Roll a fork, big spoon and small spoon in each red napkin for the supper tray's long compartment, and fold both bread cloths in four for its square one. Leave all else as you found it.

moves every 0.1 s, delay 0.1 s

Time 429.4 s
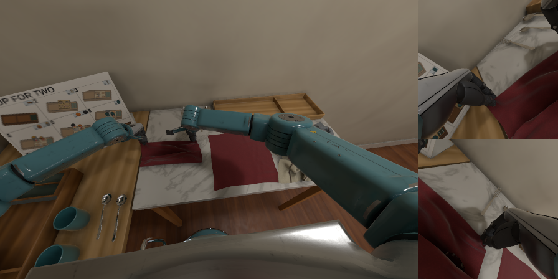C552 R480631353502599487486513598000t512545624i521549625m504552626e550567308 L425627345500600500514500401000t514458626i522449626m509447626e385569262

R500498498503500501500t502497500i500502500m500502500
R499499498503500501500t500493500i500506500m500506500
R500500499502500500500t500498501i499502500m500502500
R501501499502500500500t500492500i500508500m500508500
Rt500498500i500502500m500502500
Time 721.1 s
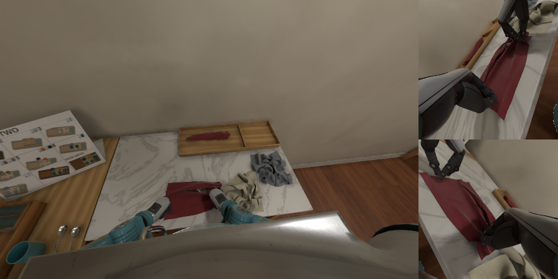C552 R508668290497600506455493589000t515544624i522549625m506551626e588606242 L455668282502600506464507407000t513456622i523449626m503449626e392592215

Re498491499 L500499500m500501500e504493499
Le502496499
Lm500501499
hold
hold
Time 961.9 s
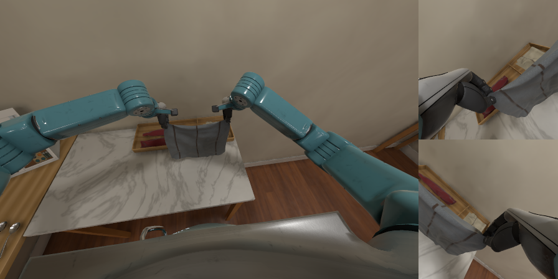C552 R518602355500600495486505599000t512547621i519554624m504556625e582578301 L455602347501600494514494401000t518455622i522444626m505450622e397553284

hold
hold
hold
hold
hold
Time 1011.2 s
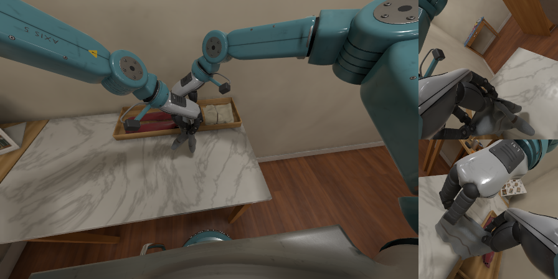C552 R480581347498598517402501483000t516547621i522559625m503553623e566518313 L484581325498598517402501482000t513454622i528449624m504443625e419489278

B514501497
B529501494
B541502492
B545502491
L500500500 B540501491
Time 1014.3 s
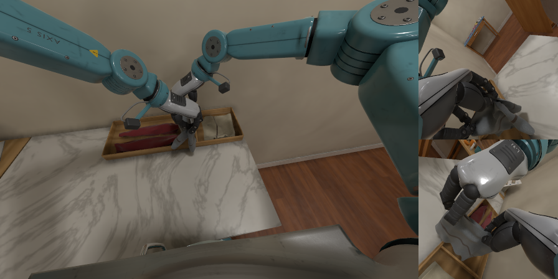C552 R480581349498598517402501483000t516547621i522559625m503553623e564520313 L484581327498598517402501483000t513454622i528449624m504443625e419491279

R494502522502500501500 L494501522502500501500
R493501524 L493501523
R493501525502500500500 L493501523502500501500
R493501524502500500500 L493501523
R493502523502500501500 L494501522502500500500
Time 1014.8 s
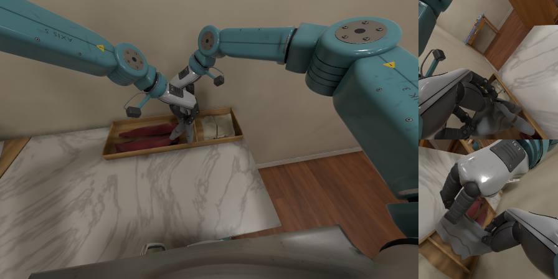C552 R476582360497598519402500482000t516547621i522559625m503553623e556526314 L480582338497598520402500482000t513454622i528449624m504443625e419495282

R494502522502500501500 L495502521502500500500
R496506517502500500500 L496505516
R498509512 L498509511
R500512506 L501512506501500500500
R502514503 L503514502
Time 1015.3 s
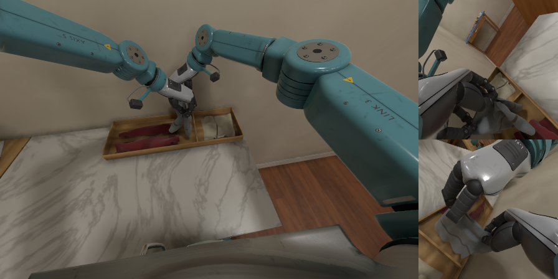C552 R474584370496598522402500482000t516547621i522559625m503553623e544532313 L478584347497598521402500483000t513454622i528449624m504443625e419501286

R506513502 L506512500
R509510502e509500501 L509510501
R514506502 L515506502e507508506
R518503503 L519504502e509509507
R520502504 L520502502e510507506
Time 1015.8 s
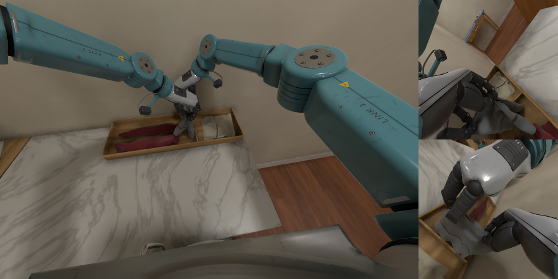C552 R477590371496597522402500482000t516547621i522559625m503553623e547534314 L481590349497597522402500483000t513454622i528449624m504443625e422505289

R520502504 L520502503e513506506
R520502503 L521501503e513507506
R520502503 L521502502m500513494e513506505
R519503504 L520503502e513508506
R518505504 L519505503e511511506
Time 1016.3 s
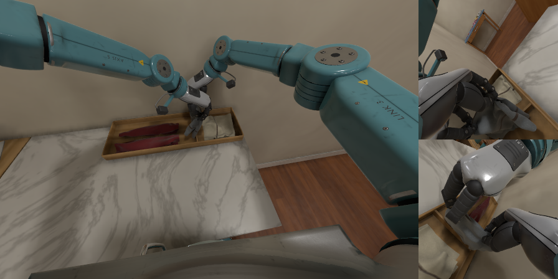C552 R488591373496597522402500482000t516547621i522559625m503553623e556534315 L492591350496597522402500483000t513454622i528449624m504443625e428509292

R518508503 L518508502e511512506
R517510503 L518510502e511513506
R516512503 L518511502e511514507
R516512503 L517512502e510516505
R516512503 L516512502e510516505
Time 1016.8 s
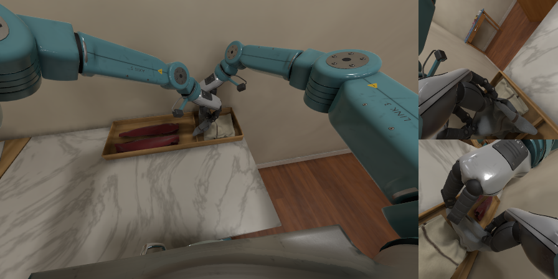C552 R497595375496597522402500482000t516547621i522559625m503553623e563536315 L501595352496597522402500483000t513454622i528449624m503443625e434515295

R515511503 L516511502e511516505
R514512502 L515512502e510517504
R513513502 L514512502e510516503
R512513503 L513512502e508518503
R511513502 L512513501e507517502
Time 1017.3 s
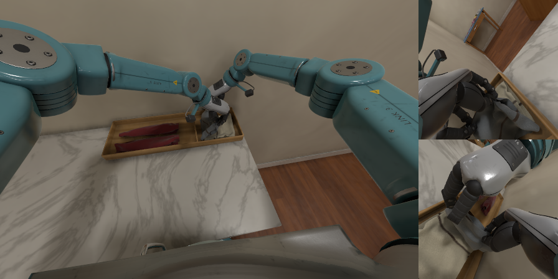C552 R505602376496597522402500482000t516547621i522559625m503553623e567540314 L509602353496597522402500483000t513454622i528449624m503443625e439524297

R510512502 L511513501e508517502
R510512502 L511511501e508517502
R510511502 L510510501e507516501
R509510502 L509510501e507513500
R507508501 L508509501e508513501
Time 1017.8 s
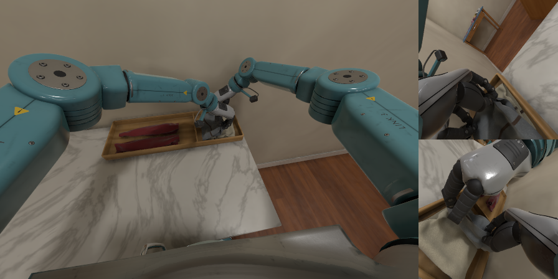C552 R511609377496597522402500482000t516547621i522559625m503553623e569544314 L515609354496597522402500483000t513454622i528449624m503443625e443535298

R506508501 L508508500e507511500
R506508502 L507507500e506511500
R505507501 L506506501e506510500
R504506501 L505505500e503508499
L503503500e502506500
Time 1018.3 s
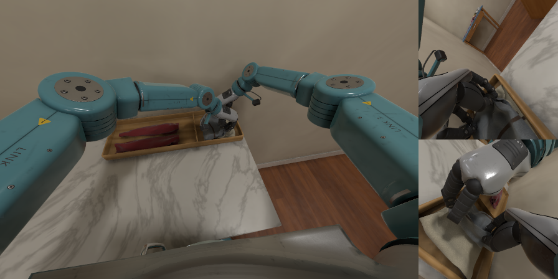C552 R514612377496597522402500482000t516547621i522559625m503553623e569546314 L518612355496597522402500483000t513454622i528449624m503443625e446540298

R501502500
hold
L501500500
hold
hold
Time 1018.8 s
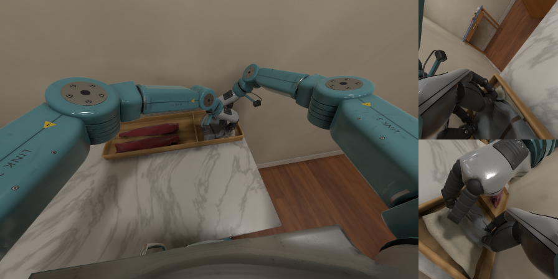C552 R515613378496597522402500482000t516547621i522559625m503553623e570547313 L519613355497597522402500482000t513454622i528449624m503443625e446541298

hold
R501501501 L501501500
R502502501 L502502500
R503505501 L504504500e503508499
R505506501 L505505500e504511499
R505506501 L506506500e506511499
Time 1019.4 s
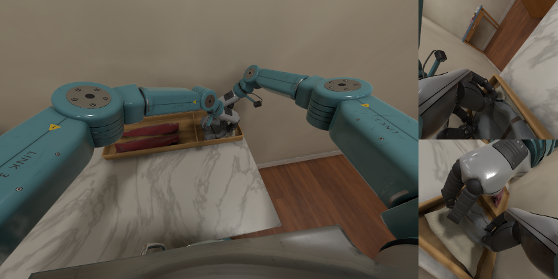C552 R516615378496597522402500482000t516547621i522559625m503553623e569548313 L520615355496597522402500483000t513454622i528449624m503443625e448544298

R505506501 L506506500e506509498
R505507501 L506507500e506509498
R505506501 L505506500e506509498
R504505501 L505505500e505508498
R502503501 L504503500e504506498
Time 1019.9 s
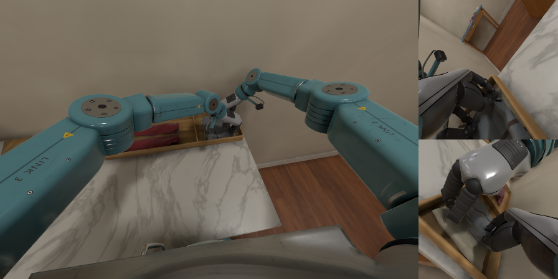C552 R519618378496597522402500482000t516547621i522559625m503553623e569550313 L523618356496597522402500483000t513454622i528449624m503443625e450548297

Le502504499
R500500501
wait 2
Rt502519491i498481492m501496498 Lt506476487i492514493m502512494
Rt501514494i499485494m501498499 Lt504488495i492507497m502508497
Rt501512495i499486495 L500499500t503505501i493497500m501501499e499503500
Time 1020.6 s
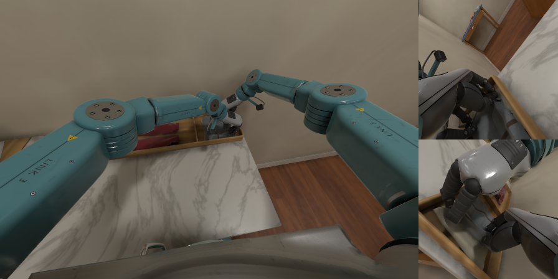C552 R519619378496597522402500482000t516547622i521559625m503553623e569550313 L523619356496597522402500483000t513454622i528449624m503443626e452550296

R500499501t500503498i500491497m501501500 Lt503511502i495494501m500499499e499504500
R501498500t499490502i499499500m500506502 L500499500t504513502i498494500m500497499
R500498500t499486503i499502500m500507502 L500498500t503512502i498493501m500495500e499503500
R500499500t499485503i499504500m500508502 Lt500507501i499494501m500495501e499504500
R500499500t499489501i500506500m500506500 L500499500i500496500m500496500
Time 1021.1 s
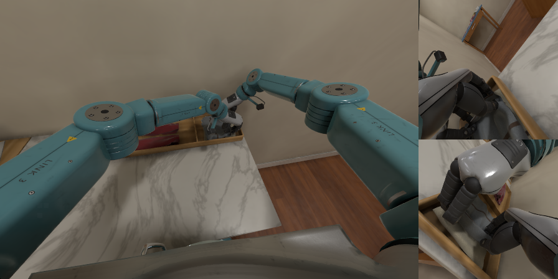C552 R519618379496597522402500483008t516537624i521559625m504559625e569550313 L523618356497597522402500483014t516468625i521439625m504439625e451551296

R500498500t500495500m500504500 L500498500t499503500i500496500m500496500
R500498500t500496500i500505500m500504500 L500497500t500503500i500496500m500496500e499503500
R500496499t500497500 L500496500t500504499m500496500e499504500
R500493499t500497500i500503500m500503500 L500494500t500503500i500497500e498501500
R501489500t500497500i500503500m500503500 L501490500t500503500m500498500e497497501
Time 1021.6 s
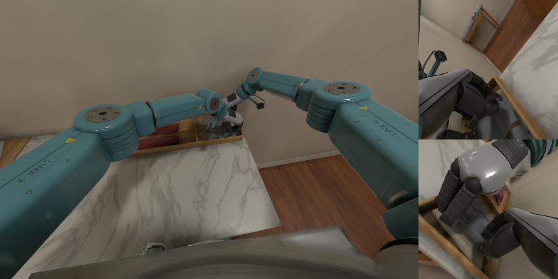C552 R519617378496597522402500482024t515527624i521566625m504566625e570549313 L523617356497597522402500482025t515473624i521434625m504433625e450553296

R501487499i500502500 L501487499i500498500e497494502
R500486498t500498500i500502500m500502500 L499486499t500502500i500498500m500498500e495492503
R499485498 L499484498e493492502
R498484496t500498500i500501500m500502500 L497483495t500502500m500498500e489493503
R496482493i500501500m500501500 L496482491t500501500i500499500
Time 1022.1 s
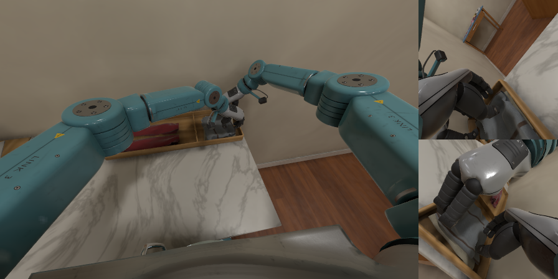C552 R519609378496597522402500483030t515525624i521569625m504569625e574545313 L523609355497597522402501483030t515476624i521431625m504431625e448550297

R495481491t500498500i500502500m500502500 L494482490t500502500i500499500m500499500
R494480491i500501500m500501500 L494481489t500501500i500499500
R495483492i500501500 L495483490t500501500i500499500m500499500
R496487494 L496487493
R497493497 L498492496
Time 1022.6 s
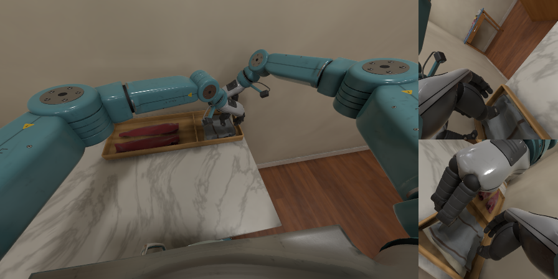C552 R517600373496597522402500483033t515523624i521571625m504571625e579538313 L521600350497597523402501483033t515477624i521429625m504429625e439543298

R499497499
hold
hold
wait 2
R501500498t500499500i500501500m500501500 L498499498t500501500i500499500m501499500
R502498496500501500500t500497500i500502500m500503500 L494498495t500503500i500498500m501498500
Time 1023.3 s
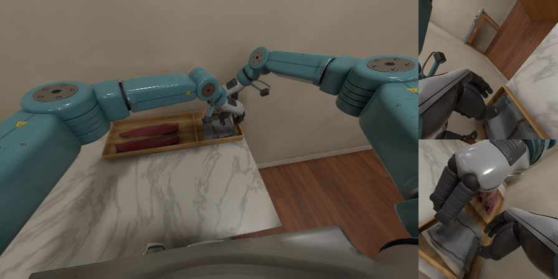C552 R516598373496597522402500482033t515523624i521571625m504571625e580537312 L520598349497597522402501483033t515477624i521429625m504429625e438542298

R504495493499502500500i500502500 L488495491499501500500i500498500m500498500
R506493490i500502500 L483493487498501500500i500498500m500498500
R508492487498502500500t501497500i500503500m500503500 L478492483498501500500t500503500i500497500m500497500
R508491484497502500500m500502500 L476492480497501500500m500498500
R508490484497502500500t500495500i500504500m500504500e517488492 L475491480t500505500i500496500m500496500
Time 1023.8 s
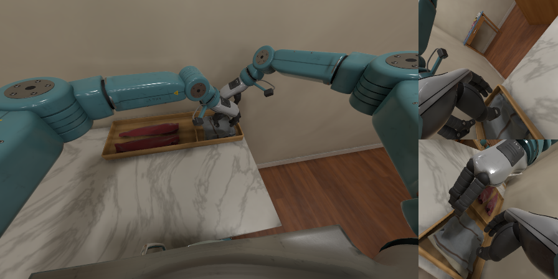C552 R519596368497598521401500485039t515520624i521574625m504574625e586534310 L513596343497598521401500484039t515480624i521426625m504426625e429540297

R509490484498503501500t500498500i500502500m500502500e517486492 L475490480497500500500t501502500i500498500m500498500
R509491484498503501500t500495500i500505500m500505500e517488491 L474490480497501500500t501505500i500495500m500495500
R509491484497502500500t500498500i500502500m500502500e516493491 L475490480497501500500t500502500i500498500m500498500
R509491484497502500500t500494500i500505500m500505500e516495491 L475491480497501500500t500506500i500495500m500495500
R509491483498503500500t500498500i500502500m500501500e516491490 L474492480t500502500i500498500m500498500
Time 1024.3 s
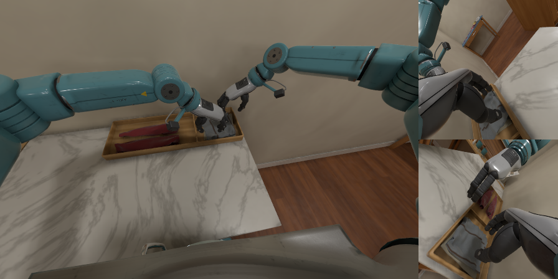C552 R523591360497599517401499490050t515515624i521579625m504580626e595529306 L500591332498599517401500485050t515485624i521421625m504421625e413536293

R509492480498503500500t500494500i500506500m500505500 L475492479498501500500t500506500i500494500m500494500
R510493478498503500500t500498500i500502500m500502500 L475493479498501500500t500502500i500498500m500498500
R511496476498504500500t500494500i500505500m500506500 L475496479498501500500t500506500i500494500m500494500
R512498474498505500500t500498500i500502500m500502500 L475498479498501500500t500502500i500498500m500498500
R512498472498505501500t500494500i500506500m500506500 L475498478498501501500t500506500i500494500m500494500
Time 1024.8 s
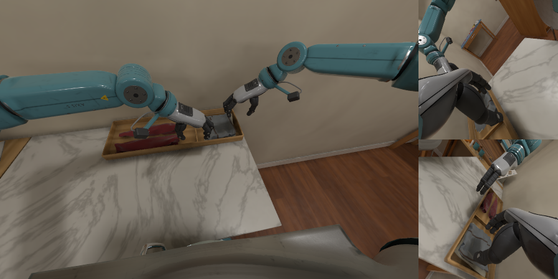C552 R529587349498599514400498496060t515509624i521584625m504584626e605525299 L487587321498599514401500486060t515491625i521415626m504415625e398534284

R512498471498505501500t500498500i500502500m500502500 L474498477498501501500t500503500i500498500m500498500
R512498471499505500500t500494500i500505500m500506500 L475498477498502500500t500506500i500495500m500495500
R512498471499505500500t500497500i500502500m500502500e518495478 L475499478t500503500i500497500m500497500
R512498471498505500500t500494500i500506500m500506500e518497478 L474499478498501500500t500505500i500495500m500495500
R512498472498505500500t500497500i500503500m500503500e518499477 L474498478t500503500
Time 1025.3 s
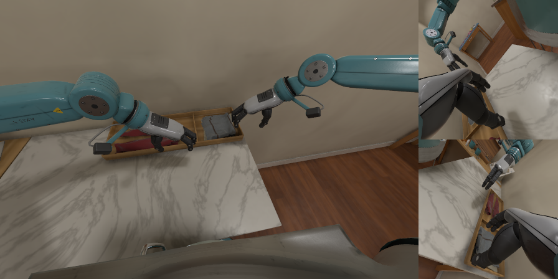C552 R535586333498599512400498506073t515503625i521591626m504591626e617523288 L473586309499599512401500489074t515497625i521409626m504409625e385534273

R512499472498505500500t500495500i500505500m500505500 L475498478499501501500t500505500i500495500m500495500
R512499472498504501500 L476498479499501500500i500497500
R511498474499504501500t500496500i500504500m501504500 L478499481498501500500t500504500i500496500m500496500
R509498478499504500500i500503500m501503500 L481499483t500503500i500497500m500497500
R506499485t500498500m500503500e509509486 L486499488499501501500
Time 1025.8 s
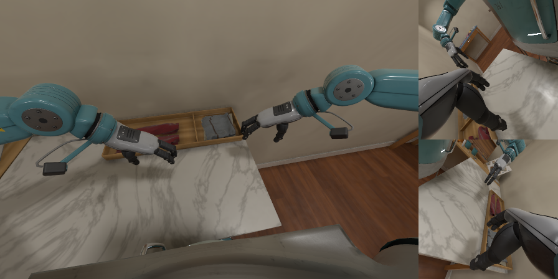C552 R542585319498599510401496514085t515497624i522597626m504597626e626526276 L460585297499600510400500490086t515504625i521403626m504403626e374535258

R504500490499501500500e505508491 L491500493
L496500497
R501500499
hold
hold
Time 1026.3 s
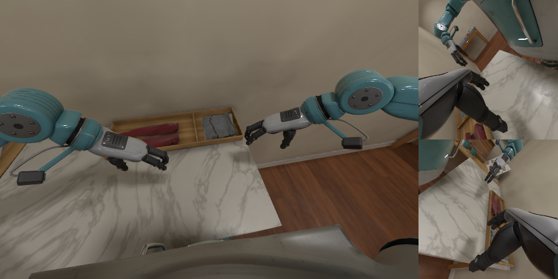C552 R544585314498600509402497517090t515495624i522599626m504599626e629528271 L456585293498600509400499491090t515506625i521400626m504401626e372535252

hold
hold
hold
hold
hold
